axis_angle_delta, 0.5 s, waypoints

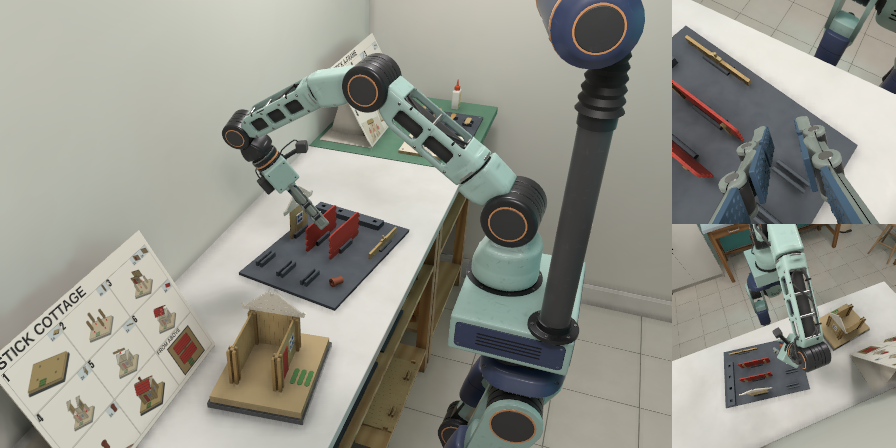R 483 -117 173, -55 -21 -81, -62 76 22, 25. Base. Camera -66 1172 1023, 31 -79 -53, -93 -36 0

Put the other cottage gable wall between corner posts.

position: 10.0 -9.7 1.2; rotation: -0.10 -0.33 0.94 35.6
base: 0.0 0.0 0.0
